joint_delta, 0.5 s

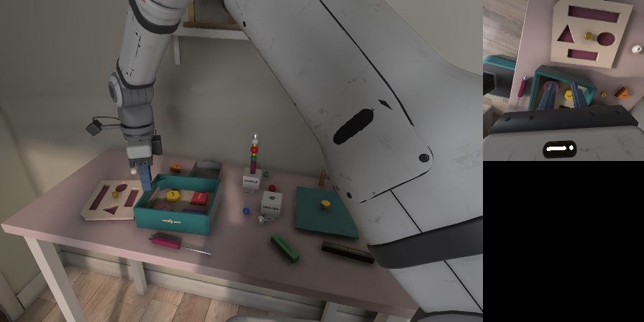R joints -45 47 87 0 46 -66, 492 429 91, 0 0 -100, 94 35 0, 30. Torso joints 510. Base. Camera -28 170 468, 86 5 -50, 8 -100 4

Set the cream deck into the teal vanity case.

R456648238499612368500 B500500500
